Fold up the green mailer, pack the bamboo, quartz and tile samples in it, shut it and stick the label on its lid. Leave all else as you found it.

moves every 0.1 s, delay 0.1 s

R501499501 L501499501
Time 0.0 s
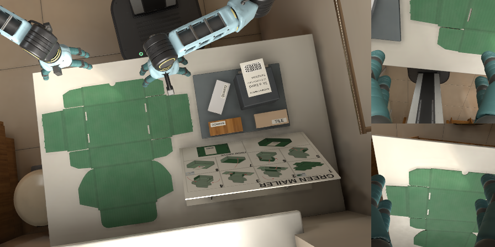C584 R413788323500600500597500524112t519434631i519566631m481566631r481434631e355750369 L487791318500600500403500476112t519566631i519434631m481434631r481566631e550748360

R501498501 L501498501
R501494501e500494499 L501494501e499495500
R501488502e500488500 L501488502e499489500
R500481502e500482500 L500481502e499482500
R500474502e501477499 L501475502e499477500
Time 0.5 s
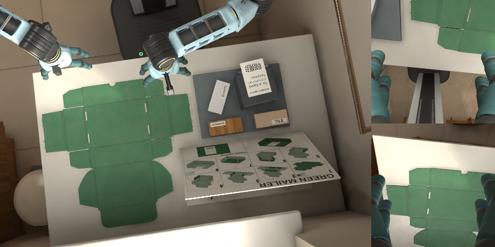C584 R413785323500600500597500524112t519434631i519566631m481566631r481434631e355747369 L487788318500600500403500476112t519566631i519434631m481434631r481566631e550745360

R500470501e501474498 L501470501e498474500
R501471501e501473498 L501471501e499474500
R501472501e501473499 L500472501e499474500
R501474501e500474499 L500475501e499476500
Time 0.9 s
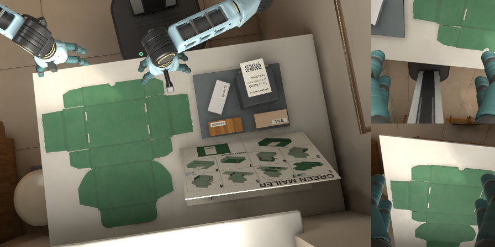C584 R413775323500600500597500524112t519434631i519566631m481566631r481434631e355738369 L487778318500600500403500476112t519566631i519434631m481434631r481566631e549735360

R501474501e500474500 L501475501e499475500
R501476502e500476499 L501476502e500477500
R501474502e500474500 L501474502e500475500
R501473502e500474500 L501473502e499475500
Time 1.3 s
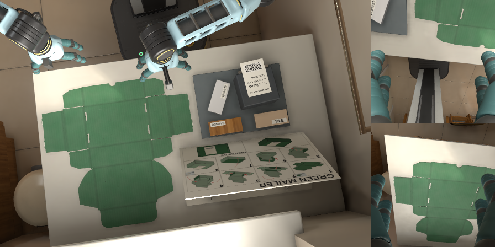C584 R413768323500600500597500524112t519434631i519566631m481566631r481434631e355730369 L487770318500600500403500476112t519566631i519434631m481434631r481566631e550727360

R501475501e500475500 L501476501e499477500
R501479501e500478499 L501479501e499479499
R500476501e500476499 L501476501e499476499
R500473501e500473500 L500472501e499473500
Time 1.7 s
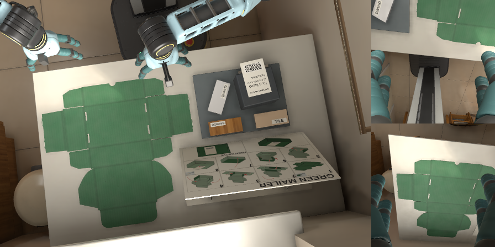C584 R413758323500600500597500524112t519434631i519566631m481566631r481434631e355721368 L487761318500600500403500476112t519566631i519434631m481434631r481566631e549719360

R500473502e500473500 L501473502e499474500
R501475502e500474499 L501475502e499476500
R501475502e500474499 L501476502e500476500
R501473501e500473499 L501473501e499474500
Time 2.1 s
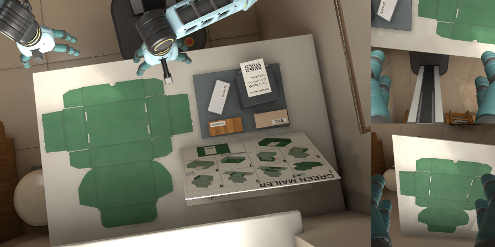C584 R413751323500600500597500524112t519434631i519566631m481566631r481434631e355712369 L487753318500600500403500476112t519566631i519434631m481434631r481566631e550710360

R501472501e501473499 L501473501e499474500
R501475501e501475499 L501475502e499476500
R501479502e500478499 L501479502e499479500
R501484502e499480500 L501484502e500481499
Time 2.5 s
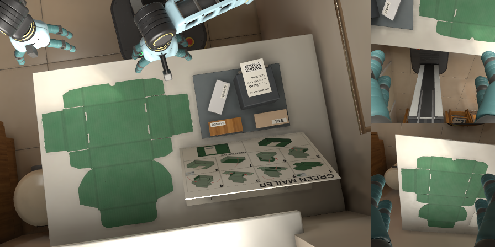C584 R413742323500600500597500524112t519434631i519566631m481566631r481434631e355704369 L487745318500600500403500476112t519566631i519434631m481434631r481566631e550701360

hold
hold
hold
R501498501
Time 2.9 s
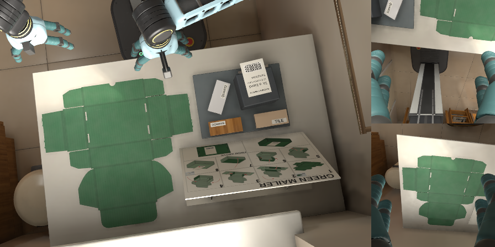C584 R413739323500600500597500524112t519434631i519566631m481566631r481434631e354701369 L487742318500600500403500476112t519566631i519434631m481434631r481566631e550698360

hold
hold
hold
B500498492
B500493477
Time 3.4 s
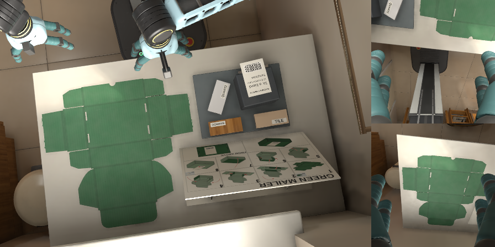C584 R413739323500600500597500523112t519434631i519566631m481566631r481434631e354701369 L486742318500600500403500476112t519566631i519434631m481434631r481566631e549698359

L499499501 B501488459
B501484445
B500482438
B500481438
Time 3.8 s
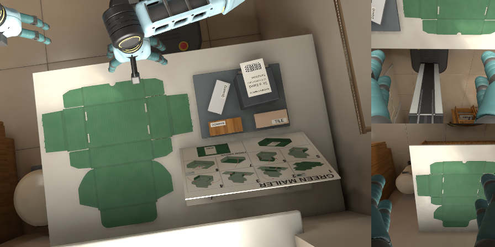C584 R392739331500600500600500509112t519434631i519566631m481566631r481434631e341701386 L463742315500600500400500491112t519566631i519434631m481434631r481566631e532698347

B500484445
B500488458
B500493476
hold
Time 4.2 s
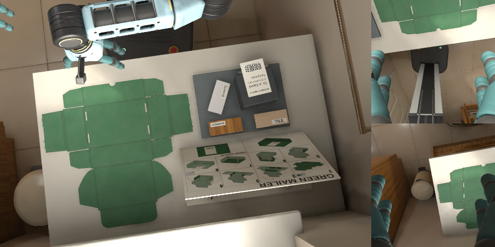C584 R374739341501600500600499496112t519434631i519566631m481566631r481434631e331701401 L443741316501600500400501504112t519566631i519434631m481434631r481566631e517698338

hold
hold
hold
hold
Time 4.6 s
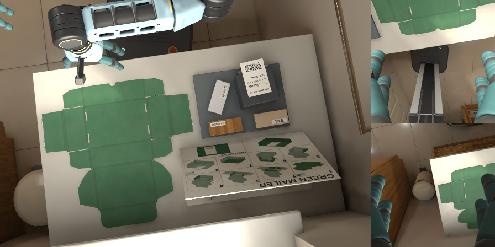C584 R375739341500600500600500496112t519434631i519566631m481566631r481434631e331701401 L444742315500600500400500504112t519566631i519434631m481434631r481566631e516698338

hold
hold
hold
hold
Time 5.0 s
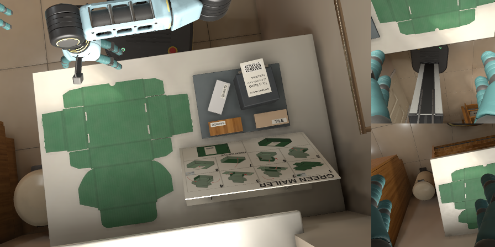C584 R375739341500600500600500496112t519434631i519566631m481566631r481434631e331701401 L444742316500600500400500504112t519566631i519434631m481434631r481566631e516698338

R503500500500499499500
R508502498499495496500
R516505494498490491500
R527507489496485485500
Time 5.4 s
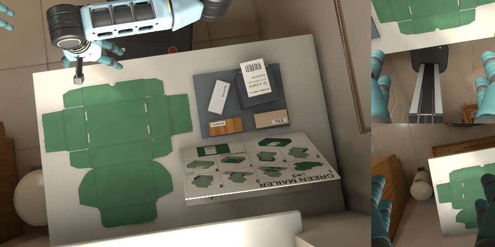C584 R377740340504600500600496501112t519434631i519566631m481566631r481434631e331701401 L444742316500600500400500504112t519566631i519434631m481434631r481566631e516698338

R537507483493480479500
R545506478489476474500
R552504472484473470500
R556499467477473466500e501508491
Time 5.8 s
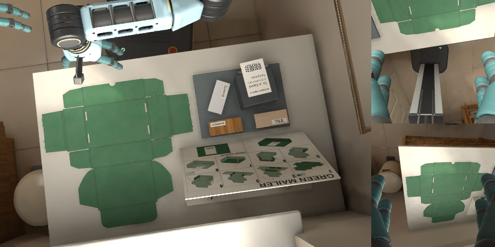C584 R394742331537593494588467534112t519434631i519566631m481566631r481434631e332700398 L444742315500600500400500504112t519566631i519434631m481434631r481566631e516698338

R557493460470476464500e500511492
R552487452463481463500e500514492
R542482442457489466500e500515491
R527480434451499470500e501517491
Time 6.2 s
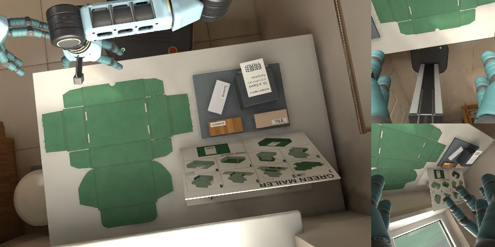C584 R411739316570567477563457565112t519434631i519566631m481566631r481434631e332704394 L444742316500600500400500504112t519566631i519434631m481434631r481566631e516698338

R508482426448510477500e501519491
R490486423448520485500
R482489426452528492500
R485490435461531497500
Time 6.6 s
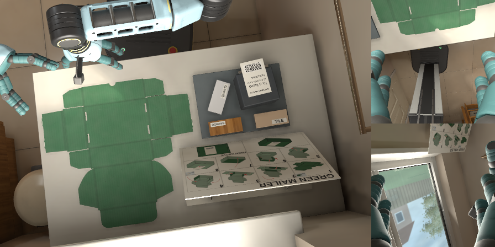C584 R411732289574525438567485573112t519434631i519566631m481566631r481434631e333710390 L444742315500600500400500504112t519566631i519434631m481434631r481566631e516698339

R489496443472534499500e512534475
R486507449485536501500e517542473
R476531456500539504500e520549477
R469557468515537508500e522553483
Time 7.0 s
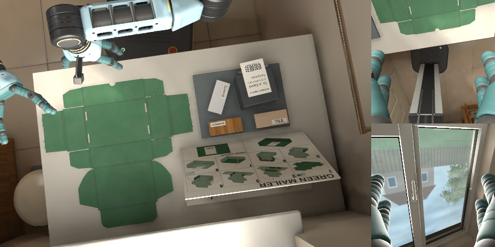C584 R404736267538510408593500538112t519434631i519566631m481566631r481434631e338723381 L444742315500600500400500504112t519566631i519434631m481434631r481566631e516698338

R468580485528531510500e523553490
R473595505537523510500e524552497
R483600523542513509500e524549502
R492594536544505507500e523543504
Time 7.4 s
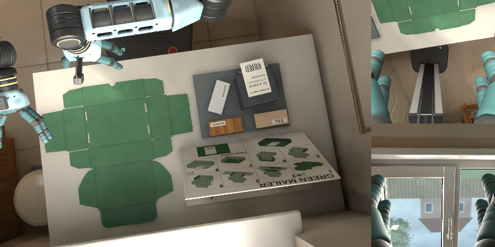C584 R395763267513545411599501515112t519434631i519566631m481566631r481434631e345740380 L444742315500600500400500504112t519566631i519434631m481434631r481566631e516698338

R499576538541500505500e522533501
R502548529534499503500e519520492
R502521514524500502500e515507485
R501502503514501502500e510499483
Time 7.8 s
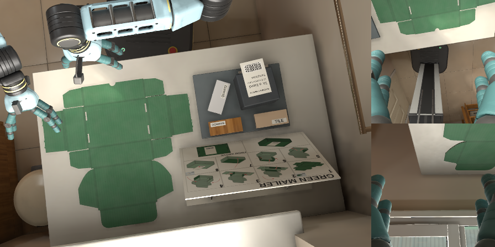C584 R394785277510577437599499515112t519434631i519566631m481566631r481434631e351748379 L444742316500600500400500504112t519566631i519434631m481434631r481566631e516698338

R501494498507501502500
hold
hold
hold
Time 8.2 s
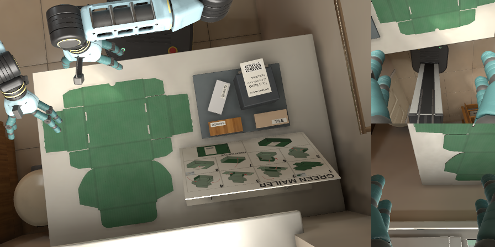C584 R394783277508581442599500514112t519434631i519566631m481566631r481434631e352747376 L444742315500600500400500504112t519566631i519434631m481434631r481566631e516698338

hold
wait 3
R502498502
hold
hold
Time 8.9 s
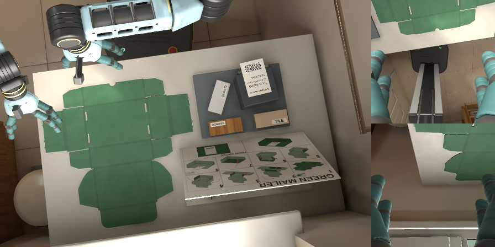C584 R394783277508581442599500514112t519434631i519566631m481566631r481434631e352747376 L444742315500600500400500504112t519566631i519434631m481434631r481566631e516698338

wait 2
L500501502501499501500
L495503505503497504500
L488507510507493510500e505508499
L479511516512487516500e506513498
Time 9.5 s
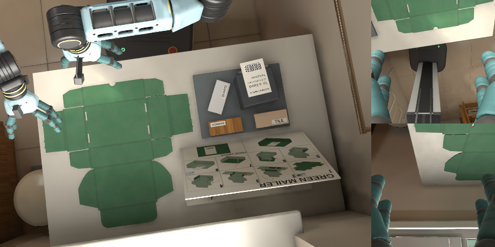C584 R394783277508581442599500514112t519434631i519566631m481566631r481434631e352747376 L442743317496600503400496500112t519566631i519434631m481434631r481566631e516700338

L471512522519480522500e511519498
L463510527527473528500e514525498
L456503529536465532500e518530499
L453493526545457533500e520536501
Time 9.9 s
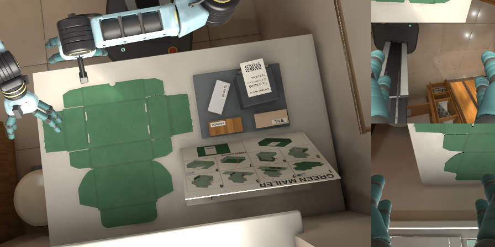C584 R394783277508581442599500514112t519434631i519566631m481566631r481434631e352747376 L429746325464590524410472468112t519566631i519434631m481434631r481566631e521707338

L453481517556450533500e524539504
L459471502567445533500e526544507
L469466481578440531500e528548511
L485470456588438529500e530551516
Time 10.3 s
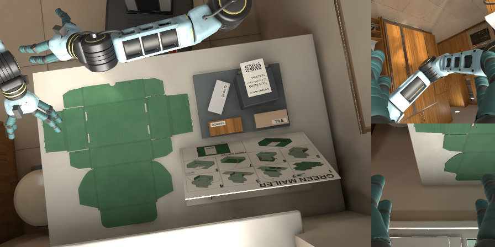C584 R394783277508581442599500514112t519434631i519566631m481566631r481434631e352747376 L412737328416542535459495409112t519566631i519434631m481434631r481566631e529720339

L505484432597437527500e530550520
L527509414603437527500
L550540406606437527500
L571572410607436528500
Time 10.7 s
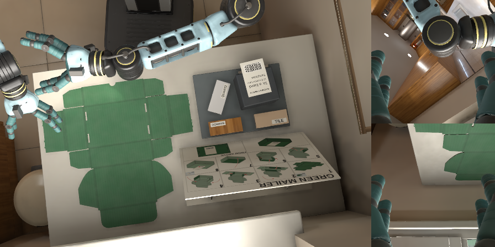C584 R394783277508581442599500514112t519434631i519566631m481566631r481434631e352747376 L417735300402498482507588453112t519566631i519434631m481434631r481566631e539735346

L589596426604435528500e528540535
L600607449598434528500e525534535
L604602472589434527500e522527533
L600584493580436526500e518522529
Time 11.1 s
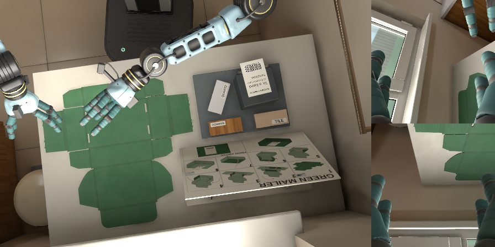C584 R394783277508581442599500514112t519434631i519566631m481566631r481434631e352747376 L454773277442536427460566564112t519566631i519434631m481434631r481566631e549747358

L591559508571441525500e514516524
L577533518562448523500e510512520
L563513524553456520500e507509515
L548500527544466517500e505507512
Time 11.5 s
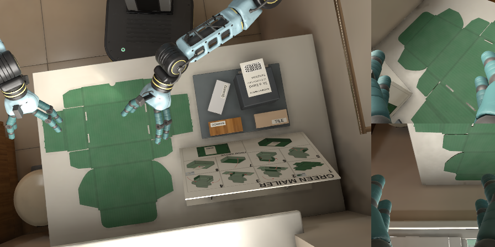C584 R394783277508581442599500514112t519434631i519566631m481566631r481434631e352747376 L480785282468574441414502550112t519566631i519434631m481434631r481566631e554751366

L536493528536474514500e504505509
L527490526528481512500e503503507
L519491521521487508500e502502505
L512493515514492505500e501502502
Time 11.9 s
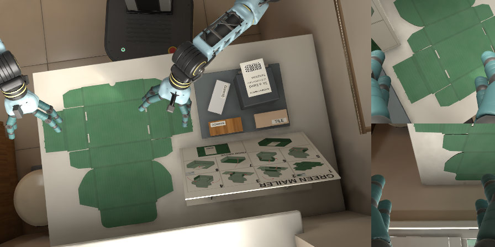C584 R394783277508581442599500514112t519434631i519566631m481566631r481434631e352747376 L489783290468585459407479529112t519566631i519434631m481434631r481566631e556753370

L506496509508496503500
hold
L501499502
hold
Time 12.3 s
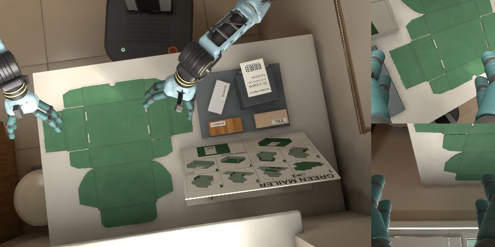C584 R394783277508581442599500514112t519434631i519566631m481566631r481434631e352747376 L490782292467587464406474524112t519566631i519434631m481434631r481566631e556753370

hold
hold
hold
L500499502
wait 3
R502517490t500508500i500492500m500492500r500508500 L502517490t500492500i500508500m500508500r500492500
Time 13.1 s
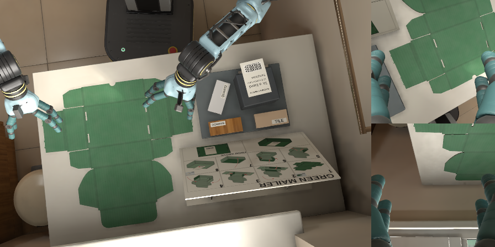C584 R394783277508581442599500514112t519434631i519566631m481566631r481434631e352747376 L490782292467587464406474524112t519566631i519434631m481434631r481566631e556753370

R503535479t500512500i500488500m500488500r500512500 L503534479t500488500i500512500m500512500r500488500
R505549470t500511500i500489500m500489500r500511500 L504548470t500489500i500511500m500511500r500489500
R505552467t500511500i500489500m500489500r500511500 L505552468t500489500i500511500m500511500r500489500
R505553468t500511500i500489500m500489500r500511500 L505552468t500489500i500511500m500511500r500489500
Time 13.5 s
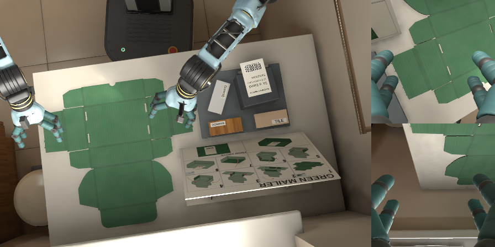C584 R395797268508581442599500514089t519448631i519553631m481553631r481447631e360751370 L491796284467587464406474524089t519552631i519447631m481447631r481553631e550756368

R505549471t500511500i500489500m500489500r500511500 L505549471499500499500t500489500i500511500m500511500r500489500
R504534482t500511500i500489500m500489500r500511500 L503534481t500489500i500511500m500511500r500489500
R502517492t500511500i500489500m500489500r500511500 L502517491t500489500i500511500m500511500r500489500
Rt500511500i500489500m500489500r500511500 Lt500490500i500511500m500511500r500489500
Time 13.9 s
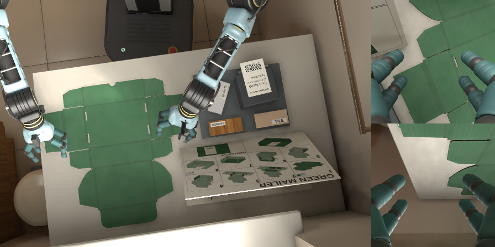C584 R397811260508581442599500514058t519464631i519538632m481538632r481462632e370752365 L492809275467587464406475524058t519536631i519462632m481461632r481538632e544757365

Rt500512500i500489500m500489500r500511500 Lt500495500i500504500m500504500r500496500
Rt500512500i500488500m500488500r500512500 Lt500497500i500505500m500505500r500495500
Rt500513499i500488499m500488499r500512499 Lt500497499i500505499m500505499r500495499
Rt500506499i500487499m500487499r500513499 Lt500489498i500516497m500516497r500484497
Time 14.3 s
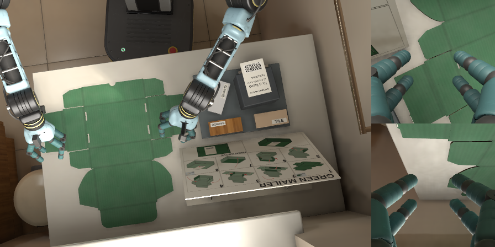C584 R397811260508581442599500514029t519479631i519525631m481525631r481475631e370753365 L492809275467587464406475524046t519530631i519468631m481468631r481532631e544757365

R499500500t500506500i500494500m500494500r500506500 L499500500t500496499i500506499m500506499r500494499
Ri500495500m500495500r500505500 Lt500503500i500498500m500498500r500502500
Rt500502499i500496499m500496499r500504499 Lt500506501m500494501
R500499501t500510496i500482494m500482494r500518494 L500499501i500495501r500505501
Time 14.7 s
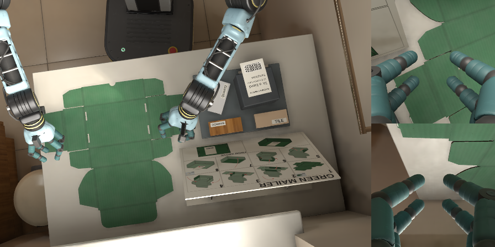C584 R396811260508581442599500514019t519483631i519519631m481519631r481481631e371753364 L492809275467587464406475524043t519530631i519471630m481471631r481529631e544757365

Rt500504499i500495499m500495499r500505499
Rt500508498i500489496m500489496r500511496
Rt500495503i500507503m500507503r500493503
R500509498t500494502 L499506499496500500500
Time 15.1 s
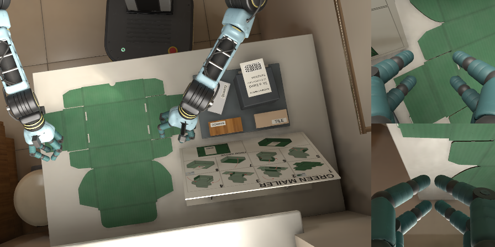C584 R396811260508581442599500514003t519490629i519509628m481509628r481491628e371752364 L492809275467587464406475524046t519531631i519469631m481469631r481531631e544757364

R500527491 L496517496490500499500
R501540487 L494528494485500498500
R501542488498501500500 L493535492482500497500
R501534493496502501500 L493533493483500498500
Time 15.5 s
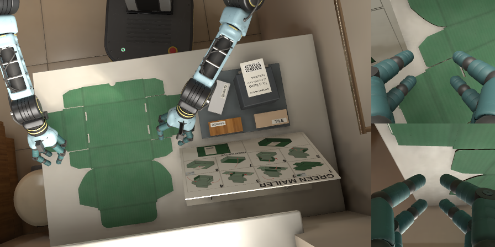C584 R397822255509581442599500514017t519483631i519516631m481516631r481484631e380752359 L490817272469582452406480527046t519531631i519469631m481469631r481531631e541761367

R500524498494502502500 L495528495487500498500
R500515501494502502500 L497522499492500499500e491505502
L498517500e493502499
R499504503 L499512501e494500498
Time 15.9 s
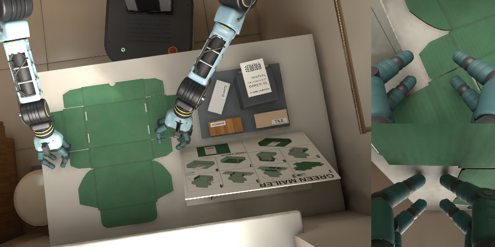C584 R397828254506577436599502512016t519483631i519515631m481516631r481484631e386752358 L489826271470576443406485529046t519531631i519469631m481469631r481531631e538763369

L499507500e496500498
Ri500502501
Ri500503501
hold
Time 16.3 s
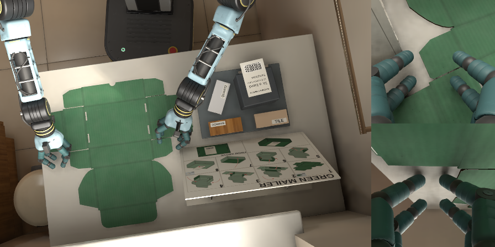C584 R397828254506577436599502512016t519483631i519515630m481516631r481484631e387752358 L489827271470576442406485529046t519531631i519469631m481469631r481531631e537763369

L500501500500500500500
R499503504502499500500i500503502 L499501502m500499501
R498503508503499500500i500504502 L499500506
R497502511505499500500 L498500509m500498501
R497501514506499500500 L498500512
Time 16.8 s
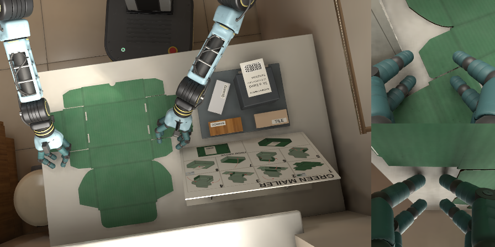C584 R397828255507578438599501512016t519483631i519516631m481516631r481484631e385753359 L489827272470576442406486530046t519531631i519469631m481469631r481531631e538764370

R497501518506499500500i500504502 L497499518502500501500
R496501525505499500500 L497499525505500501500
R496501531i500504501 L497499532508500501500
R495501536503499500500 L496500535509500501500
